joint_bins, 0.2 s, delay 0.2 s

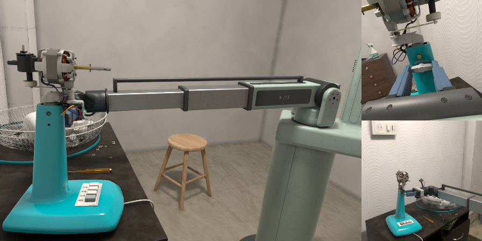R joints 49 88 233 240 94 -81 89, 870 -623 232, 85 52 6, 52 -85 -3, 43. Camera 1372 -98 458, -89 -35 -30, -38 92 8

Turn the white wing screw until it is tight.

128 128 127 127 128 130 128 157
